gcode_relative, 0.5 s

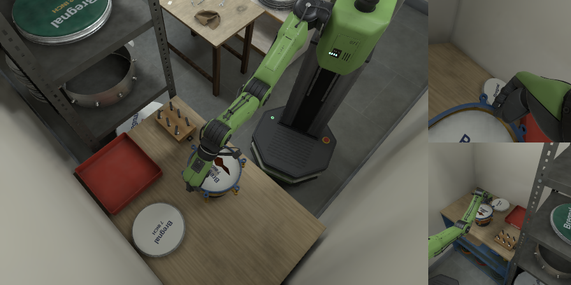R 762 -249 161, 8 -2 -100, 98 -19 9, 0, tips 15 39 124, 24 51 126, 6 52 125, -10 41 59. Base. Camera 1024 -56 1116, -41 -21 -89, -46 89 0

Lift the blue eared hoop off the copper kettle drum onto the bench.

G91 G1 X-13.3 Y8.6 Z56.4 A-3.1 B-17.6 C2.3 S0.0
M100 (ring) 0.0 1.4 -2.8
